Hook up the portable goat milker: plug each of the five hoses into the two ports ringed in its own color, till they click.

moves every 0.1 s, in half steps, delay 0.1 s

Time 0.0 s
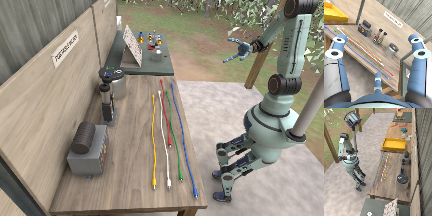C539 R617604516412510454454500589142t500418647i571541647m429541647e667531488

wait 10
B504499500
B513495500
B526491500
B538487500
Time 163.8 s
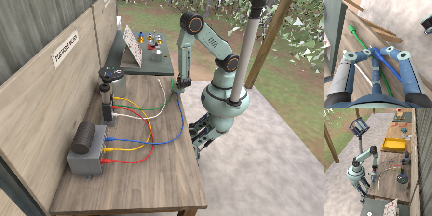C539 R545695544492571570506570429018t500482647i515505646m483502645e546564505

R502488508t500505498i494500498m507504498
R502472506t500508497i491497496m509501496
R501464502t500508497i489495495m510498495
R500474500t500506498i489495495m510497496
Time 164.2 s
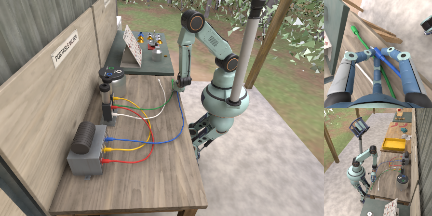C539 R545692545493571570506570429015t500486645i515507647m486505646e548561506

Rt500505498i488495494m511497495
Rt500505498i487494493m512496494
Rt500505497i486493492m514495493
R500496500t500506497i485493492m515495492
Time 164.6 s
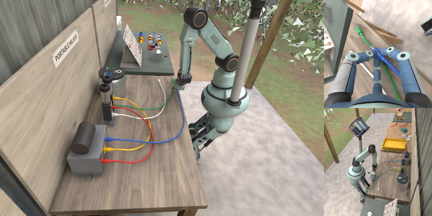C539 R545688545494571570506570429012t500489644i515507646m486505646e551557507

R496476499499502502500i484493492m516495492
R487452497496506507500t500506497i483492491m517494491
R460438492494516516500t500507497i482492490
R434432487490526524500t500507496i480491489m518494490
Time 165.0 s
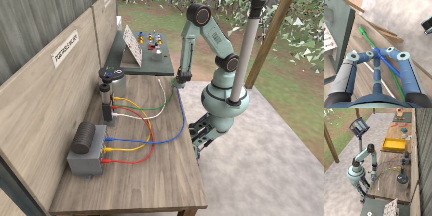C539 R543683544493572569503569428010t500490644i514506646m486504645e555552509

R417434484486532523500t500507496m519494489
R408438482483536519500i480492488
R406444483478536519500t500506497
R404446483474536518500i479492488
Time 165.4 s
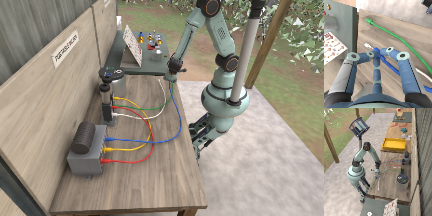C539 R527669541497578563476560424009t500492643i514506646m487504645e566543516

R404446483469534517500
R404448483467530515500
R403448486465526516500
R403450486463522516500m519495490
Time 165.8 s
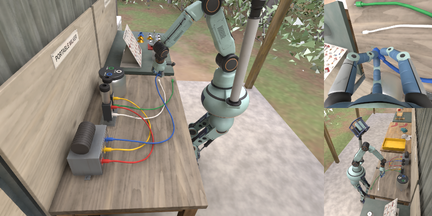C539 R506657536501590544450538422009t500492643i514506646m487504645e567541521

R402452484463518516500t500505497m519495489
R402452484461516517500
R402454484460512519500
R403456486460508521500t500505498
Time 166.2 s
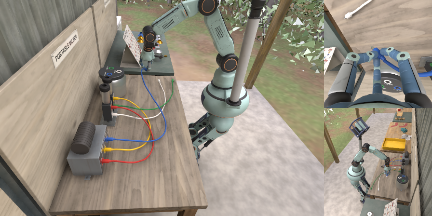C539 R485646531495598517435510424009t500492643i514506646m487504645e564544525

R402456484460504521500i478493488
R402458484458502522500i478493487m519496490
R398464483459500524500
R398470483462498527500
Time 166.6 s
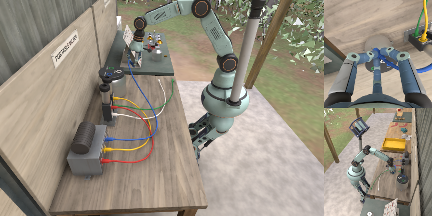C539 R463636526480597487434478429009t500492643i515506646m487504645e557549530

R395478481462496529500i477494487
R398490483464494527500t500504498
R404514483471494523500
R417536484480496518500
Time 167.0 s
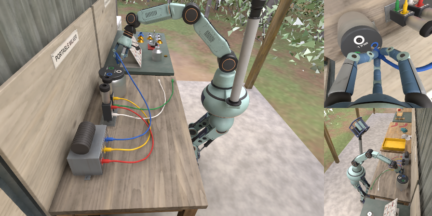C539 R440630522464585461443447437009t500492643i515506646m487504645e547560535

R451550489488498510500
R482552495495498504500i476495487
R498536499
R502520499m520496489
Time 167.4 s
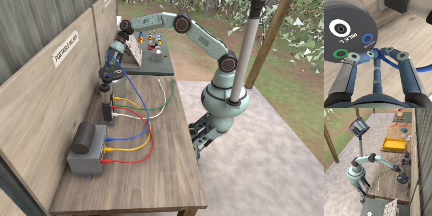C539 R428639519459578452449437441009t500492643i515506646m487504645e538573537

Ri477495487
R500502500t500503498
hold
hold
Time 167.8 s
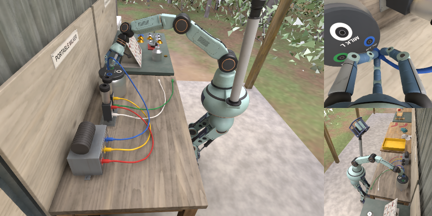C539 R428641519459577452450437441009t500492643i515506646m487504645e538573537

Ri476496487
Rt500503499
R498500501494502493500
R499500502488502487500
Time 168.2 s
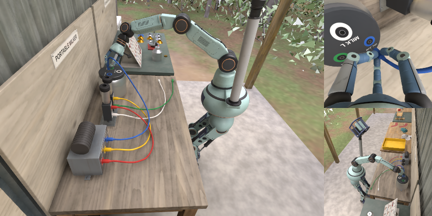C539 R428641519459577452449437442009t500492643i515506646m487504645e537573537

R497504505486500481500
R497502505486500481500
R499504502490500488500i476496486
R500504500t501502499
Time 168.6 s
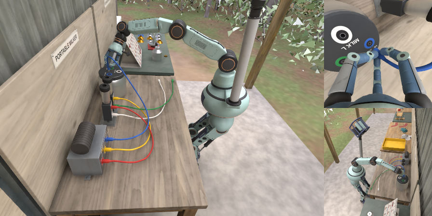C539 R428641520469578445441439448009t500492643i515506646m487504645e533583540

hold
hold
hold
R502510499497500503500
R506520500496502507500i475496486
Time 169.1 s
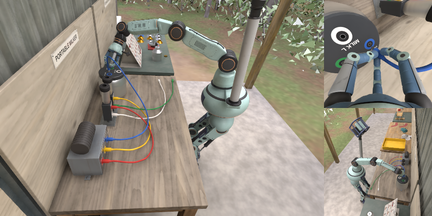C539 R428642520469577444440439448009t500492643i514506646m487504645e532585540

R504520501
R502514501t501501499
R498512499
R496510499t501501500
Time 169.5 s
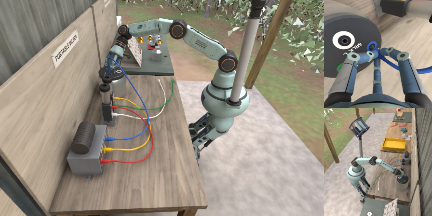C539 R428646519466575443442436450009t500492643i514506646m487504645e533582541

R498510499t501501500
R500512500t501501500
R500512500t501500500
hold
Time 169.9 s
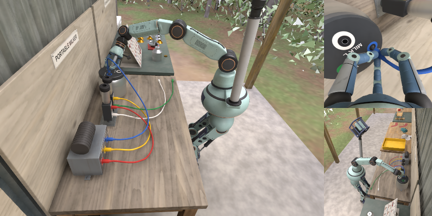C539 R428646519466575443442436450009t500493643i514508646m487506645e533583541

Rt501499501
Rt501499501m520495489
Rt501499501
R501508502
R501504504t501500500
Rt501500500
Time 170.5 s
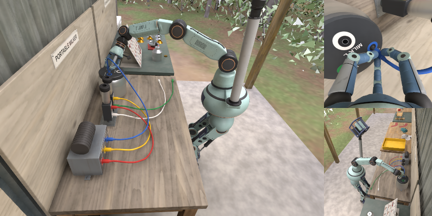C539 R428646520466575443442435450009t500492643i514508646m487506645e533583541

R502506499t501500500
R503506497t501500500m521496489
R503506495t501500500
R499506496t501500500
